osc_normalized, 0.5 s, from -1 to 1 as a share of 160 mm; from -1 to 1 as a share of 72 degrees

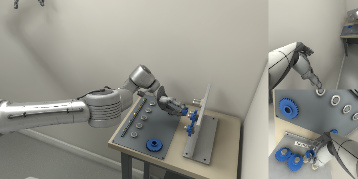R 826 -320 119, 52 -85 -9, 20 22 -96, 21, tips 16 32 133, 27 70 135, 7 68 135, -11 47 60. L 396 405 450, 0 0 -100, -100 0 0, 104, tips 9 10 133, 25 -112 135, 6 -113 135, -11 -113 131. Base. Camera 280 -862 758, 40 71 -58, 87 -49 0

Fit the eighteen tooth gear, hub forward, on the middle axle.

[0.025, -0.042, -0.014, -0.039, -0.061, 0.070, 0.88, 0.000, -0.001, -0.006, 0.000, 0.000, 0.000, 0.000, 0.000, 0.000, 0.000, 0.000, 0.000, 0.000, 0.000, 0.000, 0.000, 0.000, 0.000, -1.00, 0.000, 0.000, 0.000, 0.000, 0.000, 0.000, 0.000, 0.000, 0.000, 0.000, 0.000, 0.000, 0.000, 0.000, 0.000]
